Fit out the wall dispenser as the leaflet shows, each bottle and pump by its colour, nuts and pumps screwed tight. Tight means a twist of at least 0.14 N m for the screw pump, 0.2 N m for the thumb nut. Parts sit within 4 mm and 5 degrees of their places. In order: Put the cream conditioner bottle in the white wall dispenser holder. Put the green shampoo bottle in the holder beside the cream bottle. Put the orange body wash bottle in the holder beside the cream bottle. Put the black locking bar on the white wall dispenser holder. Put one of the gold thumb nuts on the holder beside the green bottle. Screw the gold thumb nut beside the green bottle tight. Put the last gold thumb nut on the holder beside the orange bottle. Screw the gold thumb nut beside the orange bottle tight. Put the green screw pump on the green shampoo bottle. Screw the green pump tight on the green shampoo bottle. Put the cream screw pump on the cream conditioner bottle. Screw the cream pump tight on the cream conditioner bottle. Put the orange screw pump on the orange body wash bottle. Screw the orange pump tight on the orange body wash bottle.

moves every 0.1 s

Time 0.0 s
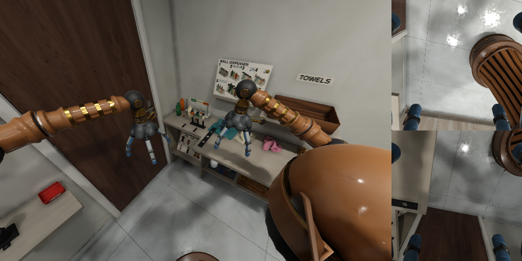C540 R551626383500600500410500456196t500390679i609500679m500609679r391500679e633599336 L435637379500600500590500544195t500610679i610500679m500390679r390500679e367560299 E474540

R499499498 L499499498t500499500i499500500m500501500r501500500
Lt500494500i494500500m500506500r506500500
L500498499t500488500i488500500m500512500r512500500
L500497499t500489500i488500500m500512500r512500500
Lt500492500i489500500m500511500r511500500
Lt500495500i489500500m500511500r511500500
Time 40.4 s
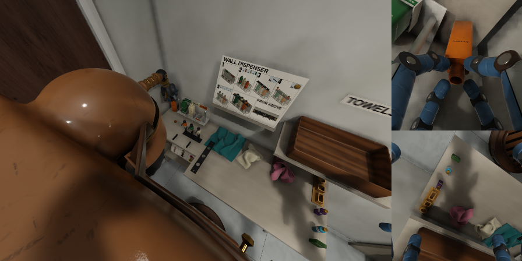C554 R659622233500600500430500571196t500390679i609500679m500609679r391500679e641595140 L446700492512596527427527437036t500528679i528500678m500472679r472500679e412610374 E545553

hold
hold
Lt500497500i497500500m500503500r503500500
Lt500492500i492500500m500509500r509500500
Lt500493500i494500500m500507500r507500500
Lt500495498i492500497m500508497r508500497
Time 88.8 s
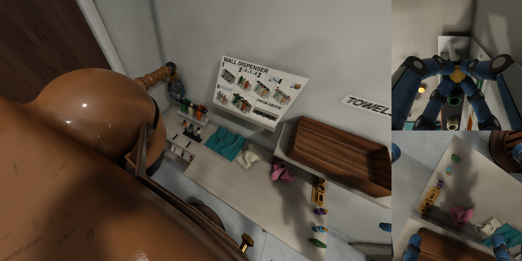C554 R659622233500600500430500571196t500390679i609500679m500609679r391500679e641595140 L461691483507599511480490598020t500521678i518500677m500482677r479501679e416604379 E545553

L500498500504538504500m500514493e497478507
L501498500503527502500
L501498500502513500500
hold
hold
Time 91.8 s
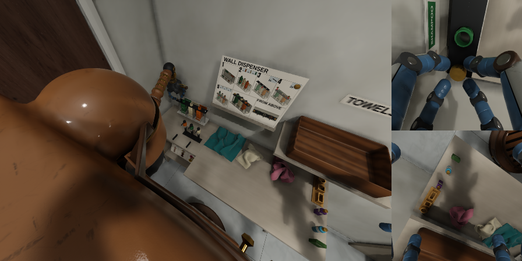C554 R659622233500600500430500571196t500390679i609500679m500609679r391500679e641595140 L460690483510598515540510409035t500528679i527500679m500473679r473501679e432632370 E545553

L500499499496463494500
L500499499498473496500
L499499498498482498500
L500499498498489499500
L500499499499495500500
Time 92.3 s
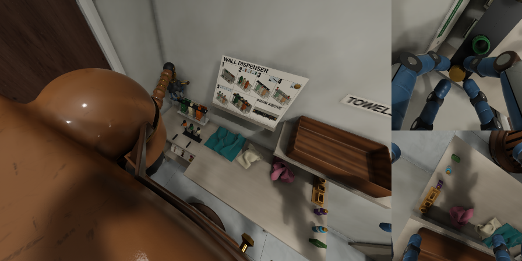C554 R659622233500600500430500571196t500390679i609500679m500609679r391500679e641595140 L461690482510598514573503432035t500528679i527500679m500473679r473501679e436634370 E545553

hold
hold
L499499499500500500500t500498500i499500500m500501500r502499500
L499499499499500501500t500494500i495500500m500505500r506499500
L500499500498500501500
L500499500498501501500t500494500i494500500m500505500r506500500
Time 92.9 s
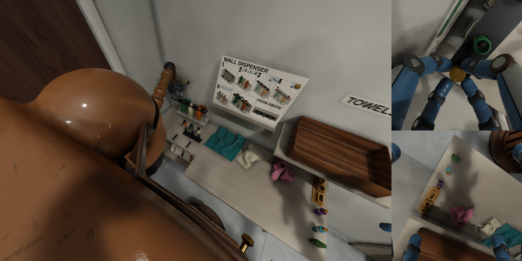C554 R659622233500600500430500571196t500390679i609500679m500609679r391500679e641595140 L461690483509599512573502432026t500523679i523500679m500477679r477500680e436633372 E545553

L500500499500508502500t500495500i494500500m500505500r505500500
L500501498501517503500t500497498i496500498m500503498r505500497e496495502
L499500499503530504500t500494496i493500495m500507496r510500494
L499500499504543505500t500492494i488500492m500512492r515500491
L499499499504548505500t500489494i485500492m500515492r517500491
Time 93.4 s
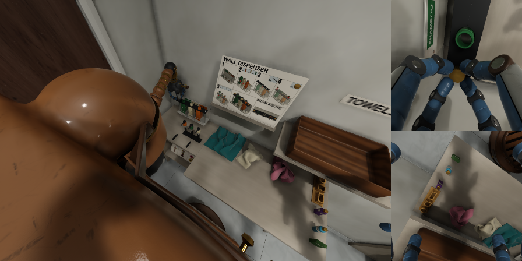C554 R659622233500600500430500571196t500390679i609500679m500609679r391500679e641595140 L461690483507599512527510404021t500520678i520500678m500479678r479500679e434631372 E545553

L499499499504549505500i485500492m500515491r518500490e492490505
L499499499504549506500
L499498500504548506500m499515492
L499498500504548506500e492489504
L500499500504549506500
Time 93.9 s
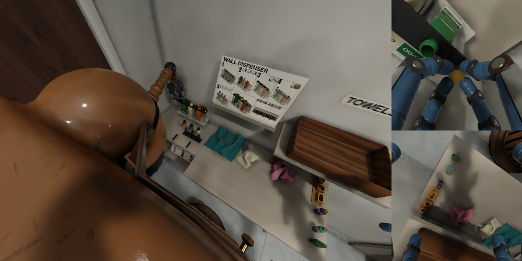C554 R659622233500600500430500571196t500390679i609500679m500609679r391500679e641595140 L461691483507599512438514423020t500520678i519500677m500480678r480500679e429626373 E545553

L499498500504549506500
L499498500504549505500
L499499500505548505500e492490503
L500498500505548505500
L500498500505549506500
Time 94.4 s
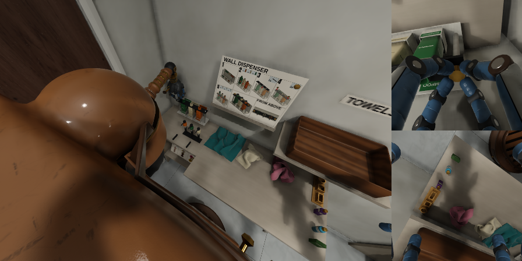C554 R659622233500600500430500571196t500390679i609500679m500609679r391500679e641596140 L461691483508599511400507505020t500520678i519500677m500480678r479500679e424622375 E545553

L500498500505549506500i487501494e492487504
L500498500505549505500
L500498500505549505500
L500499500505548506500e495490503
L501498500505549506500t500489494r518499489e490478507
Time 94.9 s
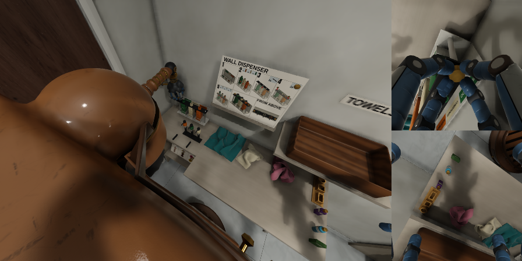C554 R659622233500600500430500571196t500390679i609500679m500609679r391500679e641595140 L461691483507599512446494584020t500520678i519501677m500481677r480500679e420615376 E545553

L501498500505550505500e487465511
L500499500504547505500e490464510
L499498499503538504500
L500498499503525502500e498493502
L500499499502512500500
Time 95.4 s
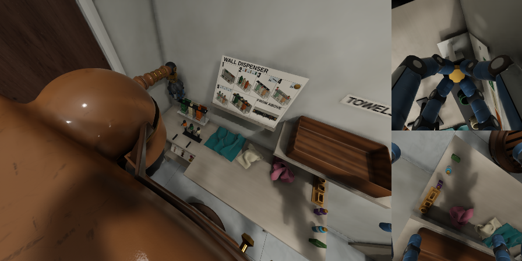C554 R659622233500600500430500571196t500390679i609500679m500609679r391500679e641596140 L461691482507599512512488598020t500520678i520501678m501481677r480499678e415602379 E545553

hold
hold
Lt500492496i491499496m498508496r513500493
L500498499t500495498i495500498m499505498r508500496
L500498499502500499500t500499500i499500500m500501500r501500500
L500497499503500498500t500501500i501500500m500499500r499500500
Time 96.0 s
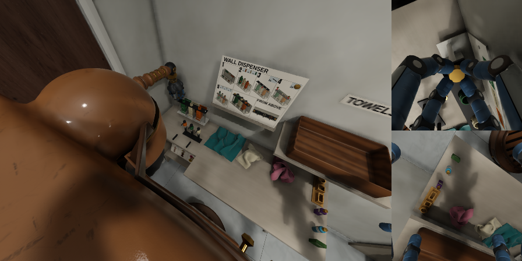C554 R659622233500600500430500571196t500390679i609500679m500609679r391500679e641596140 L461690483508599513513486598022t500521679i520501678m501479678r478499679e414603379 E545553

L500497499503500498500r499500499
L500498499502496498500t500502499i502500499m500499499r499500499
L500498499500486497500t500503499i502500499m500498499r498500499
L500498499498474495500t500504500i504500500m500497500r497500500
L501499499496461493500i503500500m500497500r497500500e511528494
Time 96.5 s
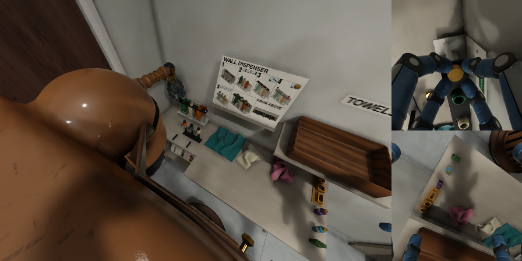C554 R659622233500600500430500571196t500390679i609500679m500609679r391500679e641596140 L461690483510598516483486598029t500525678i524501678m501476677r476499678e412605377 E545553

L501499498495452492500e521546490
L499501497494450493500t500501500r498500500e522539492
L499500498494451493500m499501500
L500500499495451493500t500501500i501500501m499500501
L499499499495451493500i502499501m499499501
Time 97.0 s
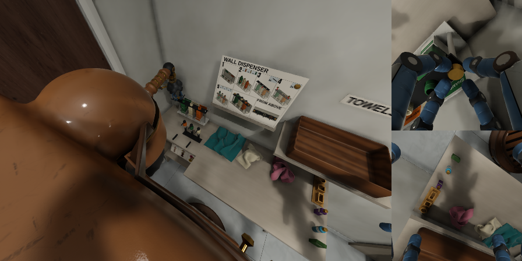C554 R659622233500600500430500571196t500390679i609500679m500609679r391500679e641595140 L461690483511598516410503543032t500526678i526501678m500475678r474499678e420621373 E545553

L500499498495451493500r499501501
L501499499495451493500m500499501
L501499499495452493500m500499501e510506500
L500499499495452493500
L500499499495451492500
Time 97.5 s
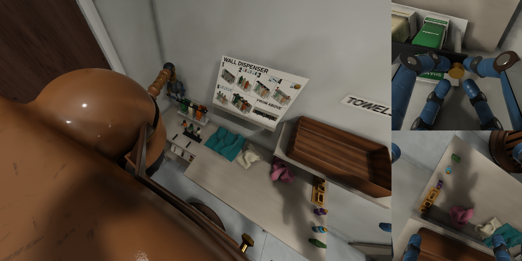C554 R659622233500600500430500571196t500390679i609500679m500609679r391500679e641595140 L461690483510598516414517452034t500527679i527500678m500473679r473500679e424626371 E545553

L500500498495451492500
L499499499495452493500e509506500
L500499499495452493500
L499498499495451492500
L500499499495451492500m500499500
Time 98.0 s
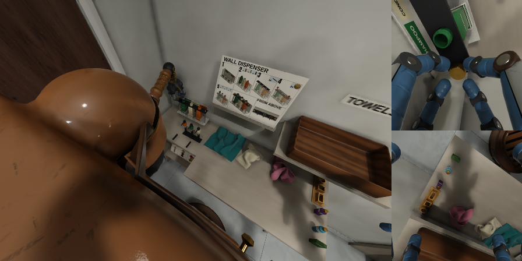C554 R659622233500600500430500571196t500390679i609500679m500609679r391500679e641595140 L460690483511598516491516402034t500527679i527500678m500473679r473500679e430631370 E545553

L500499498495452493500e511505500
L500499498495452493500
L500499499496457493500
L500500499497466495500
L499499499497476497500
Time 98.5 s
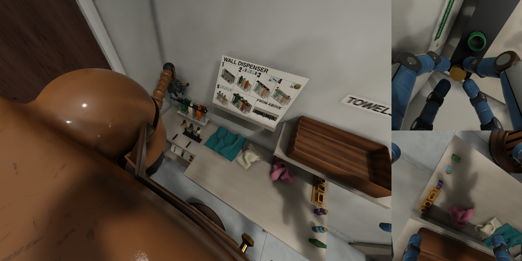C554 R659622233500600500430500571196t500390679i609500679m500609679r391500679e641595140 L461690483510598515565505424034t500527679i527500678m500472679r473500679e435635370 E545553

L500500499498484498500
L500499499499490499500
hold
L499499499
hold
hold
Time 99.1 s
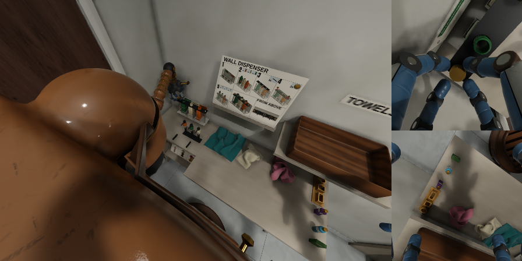C554 R659622233500600500430500571196t500390679i609500679m500609679r391500679e641595140 L461690483510598515574503432034t500527679i527500678m500472679r473500679e437635370 E545553

L500499499499500500500t500496500i496500500m500505500r505500500
L500499499498500501500
Lt500496500i496500500m500505500r506500500
L500499499499502501500t500496500i496500500m500506499r506500499
L500499499500508502500t500496500i496500500m500505499r502500499e499493506
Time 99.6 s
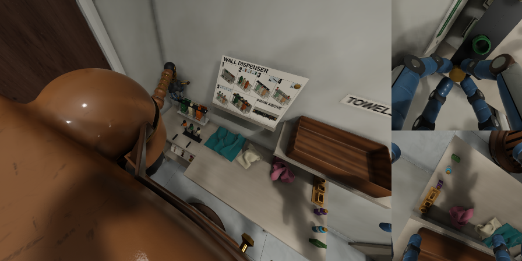C554 R659622233500600500430500571196t500390679i609500679m500609679r391500679e641595140 L461690483508599512572503430023t500522679i522500679m500479679r478500680e438634371 E545553

L500500499501516503500t500499499i499500499m500502499r503500498
L500500499502530504500t500496498i495500497m500506497r509500496
L499500499503543505500t500493496i490500495m501511494r514499494
L499499499504548505500t500490494i486501492m501516491r517499491e490491503
L499499499504549505500t500490494i485501492m501517490r518499490
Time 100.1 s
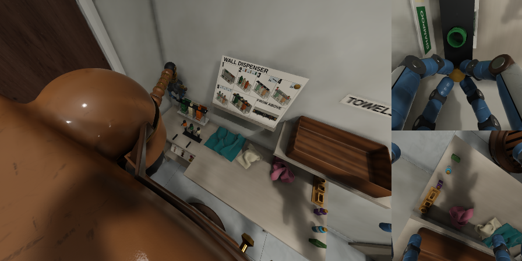C554 R659622233500600500430500571196t500390679i609500679m500609679r391500679e641596140 L461691483508599512509511401020t500520678i520500677m500480678r480500679e434631372 E545553

L500499499504549506500m500516491
L500499499504548506500
L500498499504548506500e491490504
L500498499504549506500
L499499499504549505500
